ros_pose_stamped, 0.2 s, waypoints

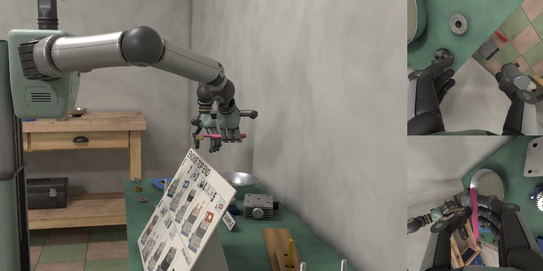R 668 -56 249, 30 65 -70, -20 -68 -71, 7, tips 0 -14 144, 23 11 145, 0 11 145, -23 10 146. L 630 330 132, 1 -1 -100, -66 75 -1, 78, tips 0 48 145, 23 -47 147, 0 -47 147, -23 -47 146. Base. Camera 338 -1586 512, 14 98 -17, 99 -14 1
right_pose: {position: {x: 0.6681, y: -0.0562, z: 0.2490}, orientation: {x: -0.910, y: 0.150, z: -0.103, w: 0.373}}
right_gripper: {position: 0.0069}
right_thumb: {thumb_x: 0.0000, thumb_y: -0.0138, thumb_z: 0.1440}
right_index: {index_x: 0.0230, index_y: 0.0111, index_z: 0.1452}
right_middle: {middle_x: 0.0000, middle_y: 0.0108, middle_z: 0.1454}
right_ring: {ring_x: -0.0230, ring_y: 0.0105, ring_z: 0.1458}
left_pose: {position: {x: 0.6303, y: 0.3299, z: 0.1318}, orientation: {x: -0.352, y: 0.936, z: -0.006, w: 0.003}}
left_gripper: {position: 0.0779}
left_thumb: {thumb_x: 0.0000, thumb_y: 0.0483, thumb_z: 0.1449}
left_index: {index_x: 0.0230, index_y: -0.0474, index_z: 0.1469}
left_middle: {middle_x: 0.0000, middle_y: -0.0473, middle_z: 0.1469}
left_ring: {ring_x: -0.0230, ring_y: -0.0469, ring_z: 0.1464}
base: {forward: 0.0000, left: 0.0000, turn_left: 0.000}

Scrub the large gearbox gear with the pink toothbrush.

right_pose: {position: {x: 0.6697, y: -0.0655, z: 0.2476}, orientation: {x: -0.908, y: 0.152, z: -0.102, w: 0.376}}
right_gripper: {position: 0.0000}
right_thumb: {thumb_x: 0.0000, thumb_y: 0.0191, thumb_z: 0.1244}
right_index: {index_x: 0.0230, index_y: -0.0101, index_z: 0.1348}
right_middle: {middle_x: 0.0000, middle_y: -0.0114, middle_z: 0.1337}
right_ring: {ring_x: -0.0230, ring_y: -0.0093, ring_z: 0.1353}
left_pose: {position: {x: 0.6318, y: 0.3217, z: 0.1339}, orientation: {x: -0.351, y: 0.936, z: -0.001, w: 0.004}}
left_gripper: {position: 0.0783}
left_thumb: {thumb_x: 0.0000, thumb_y: 0.0487, thumb_z: 0.1449}
left_index: {index_x: 0.0230, index_y: -0.0473, index_z: 0.1470}
left_middle: {middle_x: 0.0000, middle_y: -0.0474, middle_z: 0.1468}
left_ring: {ring_x: -0.0230, ring_y: -0.0472, ring_z: 0.1464}
base: {forward: 0.0020, left: -0.0360, turn_left: -0.082}
